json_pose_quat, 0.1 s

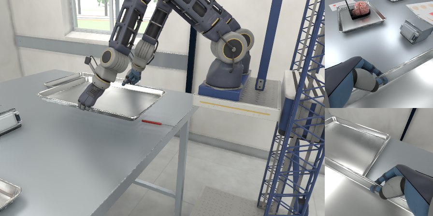R 660 172 93, 54 40 -74, 7 -90 -44, 0, tips 14 34 104, 14 45 105, 5 38 53, -9 36 47. L 638 485 92, 59 -29 -76, 4 -92 39, 0, tips 14 -34 103, 14 -44 104, 5 -38 53, -9 -36 47. Camera 38 1111 436, 37 -84 -38, -91 -42 4
{"right": {"position": [0.660, 0.172, 0.093], "rotation": [0.225, -0.931, 0.030, -0.285], "gripper": 0.000, "thumb": [0.014, 0.034, 0.104], "index": [0.014, 0.045, 0.105], "middle": [0.005, 0.038, 0.053], "ring": [-0.009, 0.036, 0.047]}, "left": {"position": [0.638, 0.485, 0.092], "rotation": [0.181, 0.934, 0.081, 0.299], "gripper": 0.000, "thumb": [0.014, -0.034, 0.103], "index": [0.014, -0.044, 0.104], "middle": [0.005, -0.038, 0.053], "ring": [-0.009, -0.036, 0.047]}}

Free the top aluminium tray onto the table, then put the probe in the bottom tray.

{"right": {"position": [0.628, 0.213, 0.090], "rotation": [0.228, -0.931, 0.032, -0.282], "thumb": [0.017, 0.067, 0.083], "index": [0.022, 0.013, 0.082], "middle": [0.005, 0.037, 0.054]}, "left": {"position": [0.605, 0.526, 0.090], "rotation": [0.175, 0.934, 0.082, 0.300], "thumb": [0.016, -0.064, 0.085], "index": [0.021, -0.014, 0.083], "middle": [0.005, -0.037, 0.053]}}
